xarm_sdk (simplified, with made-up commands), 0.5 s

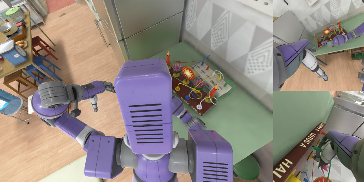R 633 -95 63, 59 -74 -32, 74 66 -15, 2, tips 20 34 106, 18 58 108, 6 45 62, -10 43 56. L 267 217 429, 0 0 -100, -82 57 0, 96, tips 15 12 123, 21 -106 124, 4 -106 125, -13 -107 122. Base. Camera 28 -32 924, 49 19 -85, 8 -98 -17
right.set_servo_cartesian([632.7, -95.0, 62.6, -154.2, 69.5, 156.0])
right.set_gripper_position(21)
right.move_thumb(19.6, 34.1, 106.1)
right.move_index(18.3, 57.5, 108.1)
right.move_middle(6.3, 45.4, 62.3)
right.move_ring(-9.9, 42.9, 55.5)
left.set_servo_cartesian([267.3, 217.3, 429.2, -179.7, -0.1, -124.8])
left.set_gripper_position(850)
left.move_thumb(15.1, 12.1, 123.1)
left.move_index(21.1, -105.7, 124.2)
left.move_middle(4.0, -106.2, 125.3)
left.move_ring(-12.5, -106.9, 121.5)
base.move(0.0, 0.0, 0.0)

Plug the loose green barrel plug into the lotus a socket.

right.set_servo_cartesian([632.7, -94.7, 56.7, -155.8, 69.7, 154.6])
right.set_gripper_position(0)
right.move_thumb(20.0, 43.1, 103.0)
right.move_index(20.3, 47.5, 102.1)
right.move_middle(6.3, 44.7, 62.5)
right.move_ring(-9.8, 42.9, 55.5)
